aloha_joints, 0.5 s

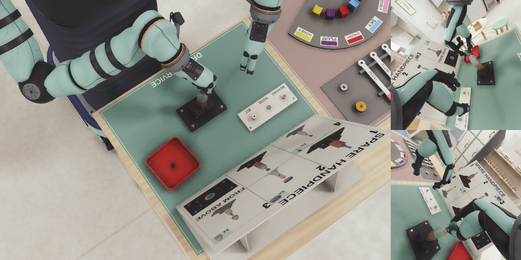R joints 54 13 -40 103 55 -110 77, 494 43 149, 5 5 -100, 93 37 7, 0, tips 12 30 103, 13 48 105, 6 38 53. L joints 65 69 -62 112 91 -57 28, 494 172 151, 0 -1 -100, -69 72 0, 40, tips 13 -13 104, 20 -65 105, 5 -66 105. Torso joints 258. Base. Camera 835 -232 1234, -24 18 -95, 58 82 1
[1.138, 1.206, -1.086, 1.946, 1.586, -0.987, 0.489, 0.50, 0.013, -0.013, 0.104, 0.020, -0.065, 0.105, 0.005, -0.066, 0.105, 0.935, 0.235, -0.707, 1.798, 0.963, -1.914, 1.341, 0.00, 0.012, 0.030, 0.103, 0.013, 0.048, 0.105, 0.006, 0.038, 0.053, 0.258, 0.000, 0.000, 0.000]

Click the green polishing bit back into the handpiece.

[1.139, 1.209, -1.085, 1.954, 1.583, -0.988, 0.495, 0.50, 0.013, -0.013, 0.104, 0.020, -0.065, 0.105, 0.006, -0.065, 0.105, 0.942, 0.233, -0.695, 1.811, 0.986, -1.947, 1.354, 0.00, 0.015, 0.046, 0.098, 0.016, 0.032, 0.098, 0.006, 0.038, 0.053, 0.258, 0.000, 0.000, 0.000]
